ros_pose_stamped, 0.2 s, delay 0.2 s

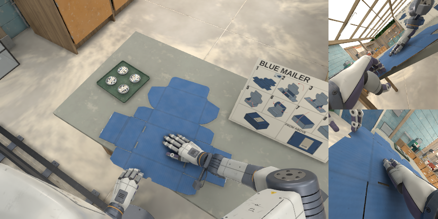R 447 -147 735, 8 23 -97, 28 93 24, 35, tips 55 104 74, 27 148 90, 4 160 93, -18 150 91, -40 123 85. L 276 -25 786, 60 0 -80, -80 -1 -60, 37, tips 15 -19 124, 21 -71 125, 4 -71 125, -13 -72 122, -28 -74 110. Base. Camera 137 -201 1656, 47 21 -86, 39 -92 -1
right_pose: {position: {x: 0.4469, y: -0.1470, z: 0.7352}, orientation: {x: 0.148, y: 0.981, z: 0.121, w: 0.025}}
right_gripper: {position: 0.0353}
right_thumb: {thumb_x: 0.0554, thumb_y: 0.1039, thumb_z: 0.0740}
right_index: {index_x: 0.0270, index_y: 0.1484, index_z: 0.0902}
right_middle: {middle_x: 0.0044, middle_y: 0.1600, middle_z: 0.0932}
right_ring: {ring_x: -0.0178, ring_y: 0.1497, ring_z: 0.0908}
right_little: {little_x: -0.0395, little_y: 0.1233, little_z: 0.0849}
left_pose: {position: {x: 0.2758, y: -0.0247, z: 0.7857}, orientation: {x: -0.675, y: 0.666, z: -0.225, w: 0.225}}
left_gripper: {position: 0.0373}
left_thumb: {thumb_x: 0.0154, thumb_y: -0.0190, thumb_z: 0.1245}
left_index: {index_x: 0.0206, index_y: -0.0711, index_z: 0.1253}
left_middle: {middle_x: 0.0039, middle_y: -0.0715, middle_z: 0.1254}
left_ring: {ring_x: -0.0128, ring_y: -0.0718, ring_z: 0.1216}
left_little: {little_x: -0.0278, little_y: -0.0742, little_z: 0.1095}
base: {forward: 0.0000, left: 0.0000, turn_left: 0.000}

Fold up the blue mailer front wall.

right_pose: {position: {x: 0.4445, y: -0.1492, z: 0.7240}, orientation: {x: 0.150, y: 0.985, z: 0.085, w: 0.013}}
right_gripper: {position: 0.0185}
right_index: {index_x: 0.0270, index_y: 0.1385, index_z: 0.1025}
right_middle: {middle_x: 0.0045, middle_y: 0.1463, middle_z: 0.1093}
right_ring: {ring_x: -0.0177, ring_y: 0.1418, ring_z: 0.1004}
right_little: {little_x: -0.0398, little_y: 0.1230, little_z: 0.0842}
left_pose: {position: {x: 0.2782, y: -0.0243, z: 0.7854}, orientation: {x: -0.675, y: 0.666, z: -0.224, w: 0.224}}
left_gripper: {position: 0.0200}
left_thumb: {thumb_x: 0.0159, thumb_y: -0.0349, thumb_z: 0.1211}
left_index: {index_x: 0.0205, index_y: -0.0632, index_z: 0.1235}
left_middle: {middle_x: 0.0038, middle_y: -0.0655, middle_z: 0.1240}
left_ring: {ring_x: -0.0128, ring_y: -0.0700, ring_z: 0.1216}
left_little: {little_x: -0.0278, little_y: -0.0719, little_z: 0.1094}
base: {forward: 0.0000, left: -0.0001, turn_left: 0.000}
